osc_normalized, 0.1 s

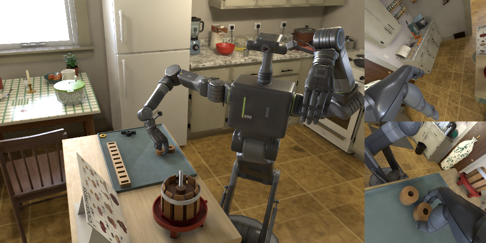R 146 -481 32, 0 -1 -100, 27 96 -1, 42, tips 15 15 124, 24 71 125, 6 71 126, -10 40 58, -21 40 53. L 529 213 591, 0 0 -100, -100 0 0, 96, tips 15 12 123, 21 -106 124, 4 -106 125, -13 -107 122, -28 -104 102. Base. Camera 1484 210 999, -82 -35 -46, -40 91 3

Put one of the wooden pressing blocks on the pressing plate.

[0.088, 0.068, 0.070, 0.003, 0.001, 0.013, 0.45, 0.000, 0.000, 0.000, 0.000, 0.000, 0.000, 0.000, 0.000, 0.000, 0.000, 0.000, 0.000, 0.000, 0.000, 0.000, -0.003, 0.001, 0.001, 0.000, 0.000, 0.000, -1.00, 0.000, 0.000, 0.000, 0.000, 0.000, 0.000, 0.000, 0.000, 0.000, 0.000, 0.000, 0.000, 0.000, 0.000, 0.000, 0.000, 0.000, 0.000]
